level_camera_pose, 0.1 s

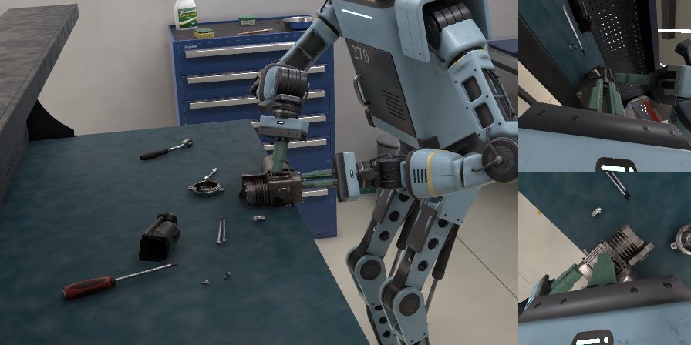R 12 607 1688, -20 90 -38, -90 -2 43, 0. L 80 636 1671, -100 0 -9, -6 -81 58, 9. Base. Camera 697, -2 34 94, 100 5 0
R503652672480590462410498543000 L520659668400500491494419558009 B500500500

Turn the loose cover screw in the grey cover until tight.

R503654672480591463410498543000 L520659668400501491491457590000
